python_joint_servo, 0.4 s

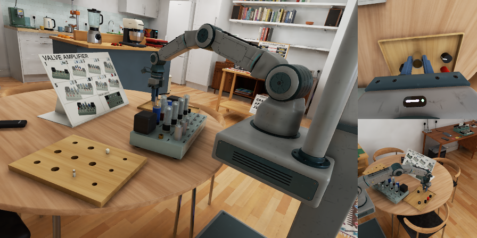R joints 11 69 6 51 -7 61 -25, 742 -105 776, -1 0 -100, 33 -94 0, 26. Torso joints 484. Base. Camera -99 772 1128, 56 -75 -35, -77 -63 13
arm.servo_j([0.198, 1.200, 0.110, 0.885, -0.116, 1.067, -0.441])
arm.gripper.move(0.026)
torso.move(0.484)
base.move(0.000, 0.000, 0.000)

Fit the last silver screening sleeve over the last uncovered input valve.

arm.servo_j([0.194, 1.010, 0.115, 1.058, -0.109, 1.085, -0.422])
arm.gripper.move(0.017)
